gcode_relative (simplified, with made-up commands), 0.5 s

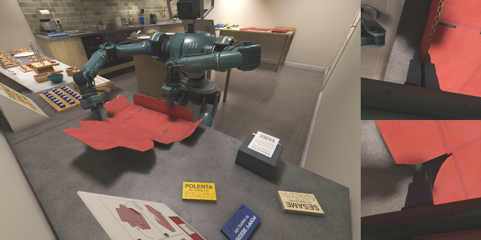R 629 -171 40, 21 41 -89, 0 91 42, 0. L 384 64 61, 5 -11 -99, 100 -1 5, 3. Base. Camera 979 461 480, -71 -40 -58, -49 87 -1

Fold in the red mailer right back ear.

T1 G91 G1 X-45.9 Y-4.4 Z2.5 A-0.2 B-0.4 C-1.4 S0.0
T2 G91 G1 X0.0 Y0.0 Z0.0 A0.0 B0.0 C0.0 S1.5
